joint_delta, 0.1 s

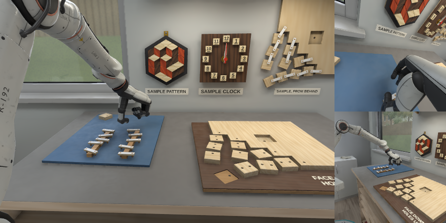R joints 20 29 89 -46 39 60, 727 -297 52, 13 6 -99, 46 -89 0, 29, tips 23 32 155, 23 101 157, 9 62 105, -14 57 94, -31 55 84. Torso joints 524. Base. Camera -145 -185 389, 90 -28 -32, -30 -95 -1

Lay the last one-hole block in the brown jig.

R468545431507518480501i500501500m500500499r500500499l501501500 B500500500
